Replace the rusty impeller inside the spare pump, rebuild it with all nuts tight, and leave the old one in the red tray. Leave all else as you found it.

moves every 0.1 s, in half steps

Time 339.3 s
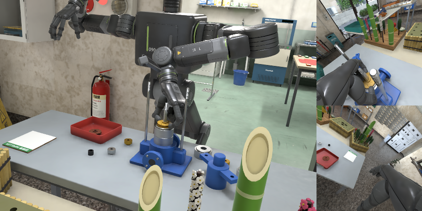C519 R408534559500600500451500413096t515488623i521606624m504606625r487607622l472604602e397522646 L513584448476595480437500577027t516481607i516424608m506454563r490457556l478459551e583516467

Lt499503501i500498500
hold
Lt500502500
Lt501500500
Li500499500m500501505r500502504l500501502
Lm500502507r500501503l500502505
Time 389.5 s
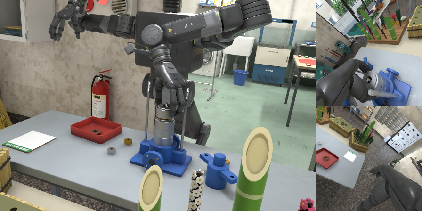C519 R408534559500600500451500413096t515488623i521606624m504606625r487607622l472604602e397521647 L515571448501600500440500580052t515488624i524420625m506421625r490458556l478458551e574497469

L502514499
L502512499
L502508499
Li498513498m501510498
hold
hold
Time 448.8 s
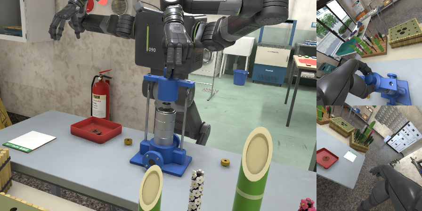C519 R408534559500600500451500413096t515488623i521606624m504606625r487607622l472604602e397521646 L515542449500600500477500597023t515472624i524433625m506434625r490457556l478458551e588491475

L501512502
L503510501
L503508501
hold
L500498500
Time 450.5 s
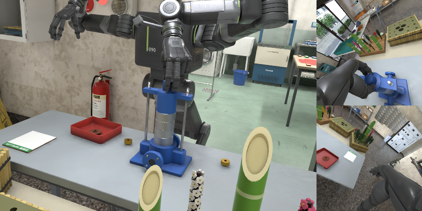C519 R408534559500600500451500413096t515488623i521606624m504606625r487607622l472604602e397521647 L515552449500600500478500598023t515472624i524433625m506434625r490457556l478458551e588494474

hold
Lt503468487i497519494
L500500500t502475491i497515495m500512495
Lt501491498i499505499m500504499
Lt500501500i500499500m500499500
Lt500501500i501498500m500499500
Lt500501500i500498500m500498500
Lt500502500i500498500m500498500
Lt500507500i500495500m500495500r500501501l500501501
L502498499i500494500m500494500r500501502
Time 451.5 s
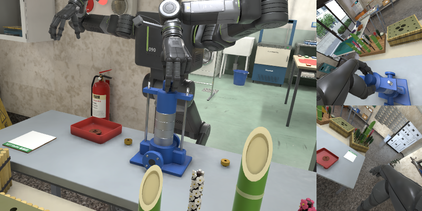C519 R408534559500600500451500413096t515488623i521606624m504606625r487607622l472604602e397521647 L514552449500600500478500598031t515476624i524429625m506430625r490457556l478458551e588494474

Lt500505500i500497500m500496500r500502506l501502505
Lt500501500i499500500m500499500r500501504l501501504
L502496499r500502507l501502504
L502480499r500501505l501502503
L496462502l501501503
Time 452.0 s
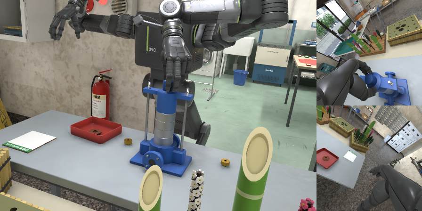C519 R408534559500600500451500413096t515488623i521606624m504606625r487607622l472604602e397521647 L515551449500600500478500598039t515480624i524427625m506426625r490460563l479461556e588494474

L479446518r500500502
L458444538
L435460560500498500500l500499501
L421488572e407464497
L416516577e396472498
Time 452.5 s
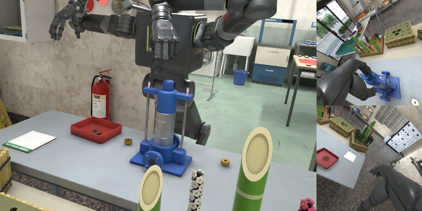C519 R408534559500600500451500413096t515488623i521606624m504606625r487607622l472604602e397521647 L503541459500600500477500597038t515480624i523427625m506426625r490460566l479461559e576487474

L421534574l500500501
L431558566502498499500
L445580553
L462598537
L477608521501498502500e442548488
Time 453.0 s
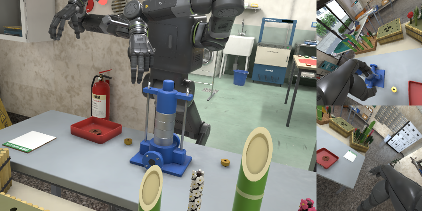C519 R408534559500600500451500413096t515488623i521606624m504606625r487607622l472604602e397521646 L487556474501600500476500597038t515480624i523427625m506426625r490460566l479461560e553490472

L490616511
L497616503
L503616501
L504616498e470566491
L502612499e472564495
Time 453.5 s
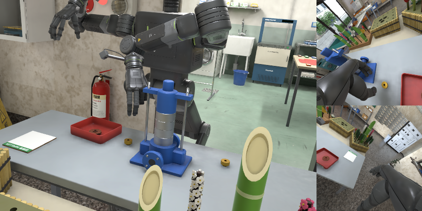C519 R408534559500600500451500413096t515488623i521606624m504606625r487607622l472604602e397521646 L486585476500600500475500597038t515480624i523427625m506426625r490460566l479461560e544505469

Re502504499 L502602499e473562499
L502582499e481552497
L502558499
L502526499
L502506499
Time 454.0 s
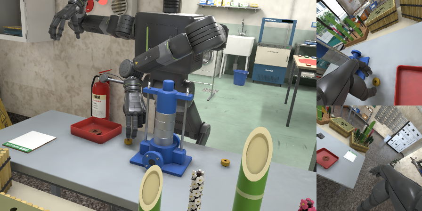C519 R408534559500600500451500413096t515488623i521606624m504606625r487607622l472604602e397522646 L486603476500600500475500597038t515480624i523427625m506426625r490460566l479461560e540516468

hold
hold
L499510498t500499500m500501500
L495522498
L497530499
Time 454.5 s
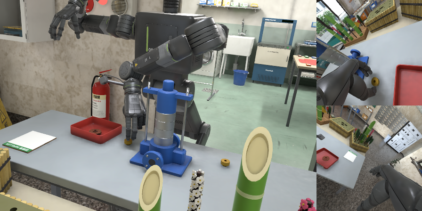C519 R408534559500600500451500413096t515488623i521606624m504606625r487607622l472604602e397522646 L485605476500600500475500597037t515480624i523427625m506427625r490460566l479461560e539518469

L499530498
L502526499
L502520499
hold
L502504499
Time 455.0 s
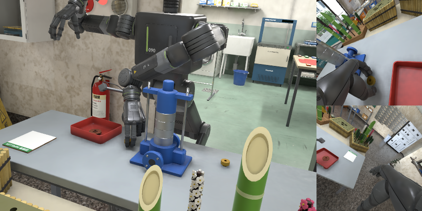C519 R408534559500600500451500413096t515488623i521606624m504606625r487607622l472604602e397522646 L485611475500600500475500597037t515479624i523427625m506427625r490460566l479461560e538522469

hold
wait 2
Lt500495500i500505500m500505500
Lt500489500i500511500m500511500
Lt500488500i500512500m500512500
Lt500496499i500502499m500502499
